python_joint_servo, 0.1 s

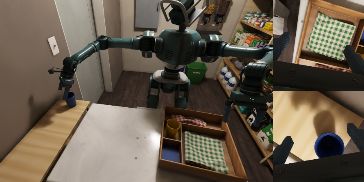R joints 109 90 -117 74 -104 60 -145, 412 -716 983, 31 -34 -89, -73 -69 1, 110. L joints 108 42 -101 88 -92 77 44, 587 224 1099, 37 0 -93, -4 -100 -1, 110. Torso joints 433. Base. Camera 1021 -158 1535, -79 -10 -61, -15 99 2
right.servo_j([1.904, 1.576, -2.037, 1.285, -1.817, 1.040, -2.529])
right.gripper.move(0.110)
left.servo_j([1.882, 0.731, -1.760, 1.530, -1.610, 1.337, 0.769])
left.gripper.move(0.110)
torso.move(0.433)
base.move(0.000, 0.000, 0.000)

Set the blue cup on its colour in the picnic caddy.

right.servo_j([1.905, 1.717, -1.994, 1.481, -1.916, 1.092, -2.466])
right.gripper.move(0.100)
left.servo_j([1.881, 0.730, -1.760, 1.528, -1.610, 1.337, 0.768])
